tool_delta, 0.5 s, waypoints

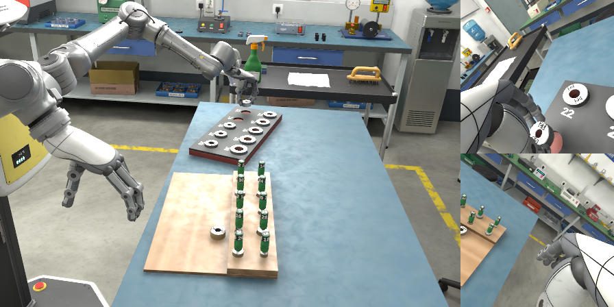R -207 432 638, 0 100 0, 99 0 -15, 104, tips 9 -10 133, 25 112 135, 7 113 135, -11 113 131. L 87 618 1660, 3 100 2, -79 4 -61, 31, tips 14 -26 134, 26 -73 135, 7 -74 135, -11 -47 60. Base. Camera 694, 2 46 89, 100 -3 0

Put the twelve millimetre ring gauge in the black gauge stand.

R499500500500500500500 L502502524500500500485t499488498i499505499m500504499r500500500 B500500500
